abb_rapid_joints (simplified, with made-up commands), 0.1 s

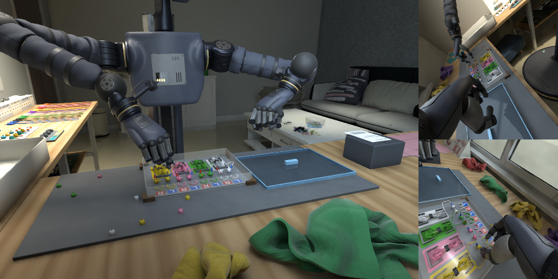R joints 107 43 -125 115 67 -29 60, 498 -85 73, -13 21 -97, 87 50 0, 11, tips 15 28 125, 15 65 126, 7 44 74, -10 40 66, -22 39 59. L joints 56 66 -53 109 108 -75 -52, 441 239 105, 0 0 -100, -2 100 0, 11, tips 17 -28 107, 17 -65 108, 7 -44 74, -10 -40 66, -21 -39 59. Torso joints 550. Base. Camera 1110 -147 324, -91 28 -30, 29 96 -2
T_ROB_R: MoveAbsJ [107.5,43.4,-125.4,115.0,66.9,-28.8,60.4], v10, fine, tool0;
T_ROB_R: g_MoveTo 11.3;
T_ROB_R: Set_thumb [14.8,28.3,124.5];
T_ROB_R: Set_index [15.1,65.1,125.7];
T_ROB_R: Set_middle [6.5,44.0,74.2];
T_ROB_R: Set_ring [-10.0,40.3,65.6];
T_ROB_R: Set_little [-21.6,39.2,59.3];
T_ROB_L: MoveAbsJ [55.8,65.5,-53.3,109.3,107.7,-75.4,-52.0], v10, fine, tool0;
T_ROB_L: g_MoveTo 10.9;
T_ROB_L: Set_thumb [17.4,-28.4,106.7];
T_ROB_L: Set_index [17.5,-65.0,107.6];
T_ROB_L: Set_middle [6.5,-43.7,73.7];
T_ROB_L: Set_ring [-10.0,-39.8,66.2];
T_ROB_L: Set_little [-21.4,-38.7,59.4];
Set_torso [549.9];
Set_base [0.0,0.0,0.0];

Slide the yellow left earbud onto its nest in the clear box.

T_ROB_R: MoveAbsJ [106.2,44.3,-123.7,116.6,61.8,-31.9,67.2], v80, fine, tool0;
T_ROB_R: g_MoveTo 11.2;
T_ROB_R: Set_thumb [14.9,28.1,124.5];
T_ROB_R: Set_index [14.7,65.3,125.8];
T_ROB_R: Set_middle [6.5,44.1,74.4];
T_ROB_R: Set_ring [-10.1,40.3,65.8];
T_ROB_R: Set_little [-21.4,39.3,59.2];
T_ROB_L: MoveAbsJ [55.8,65.5,-53.3,109.3,107.6,-75.4,-51.9], v10, fine, tool0;
T_ROB_L: g_MoveTo 10.7;
T_ROB_L: Set_thumb [17.4,-28.2,106.8];
T_ROB_L: Set_index [17.5,-64.7,107.5];
T_ROB_L: Set_middle [6.5,-43.8,73.5];
T_ROB_L: Set_little [-21.0,-38.7,58.7];
Set_base [0.1,0.0,0.0];
